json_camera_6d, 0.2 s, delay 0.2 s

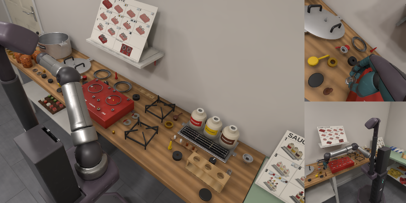R -569 -146 1389, -5 76 65, 56 -52 65, 13, tips 15 31 125, 25 59 126, 6 60 125, -10 40 59, -21 40 54. Base. Camera 942, 5 -76 -65
{"arm": {"position": [-0.569, -0.146, 1.389], "rotation": [-0.828, -0.395, 0.397, 0.558, -0.521, 0.645], "gripper": 0.013, "thumb": [0.015, 0.031, 0.125], "index": [0.025, 0.059, 0.126], "middle": [0.006, 0.060, 0.125], "ring": [-0.010, 0.040, 0.059], "little": [-0.021, 0.040, 0.054]}, "base": [0.000, 0.000, 0.000]}

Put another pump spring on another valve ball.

{"arm": {"position": [-0.493, -0.145, 1.287], "rotation": [-0.760, -0.449, 0.470, 0.649, -0.468, 0.600], "gripper": 0.001, "thumb": [0.016, 0.044, 0.121], "index": [0.023, 0.052, 0.124], "middle": [0.006, 0.055, 0.123], "ring": [-0.011, 0.042, 0.057], "little": [-0.021, 0.041, 0.051]}, "base": [0.000, 0.000, 0.000]}
